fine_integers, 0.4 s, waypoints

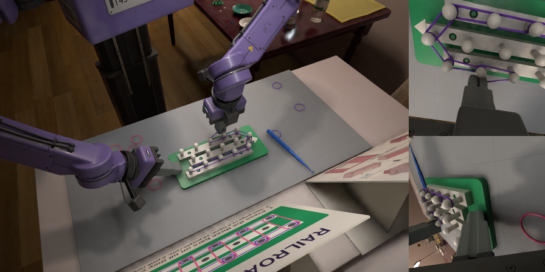R 444 -158 32, 20 76 -62, -15 -60 -78, 0. L 429 8 55, -13 4 -99, -25 -97 0, 2. Base. Camera 760 -314 612, -48 38 -79, 64 77 -1
44365,-15760,3248,-22298,2809,-1416,0,42883,808,5527,-30913,3886,2069,156,0,0,0

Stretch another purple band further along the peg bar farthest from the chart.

44322,-15732,2272,-22454,2832,-1341,25,42965,744,5525,-30951,3898,2248,956,-6,2,1
